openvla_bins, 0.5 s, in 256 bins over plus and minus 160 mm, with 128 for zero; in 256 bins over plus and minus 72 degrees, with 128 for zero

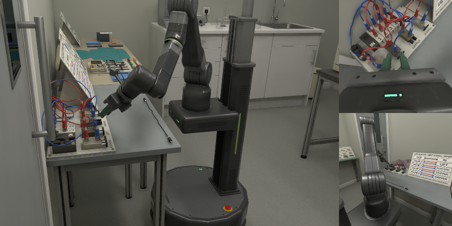R -242 0 1255, -64 52 56, 46 -32 83, 23. Base. Camera 590, 4 -93 -38

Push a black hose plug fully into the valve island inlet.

145 76 150 122 100 84 54 128 128 128
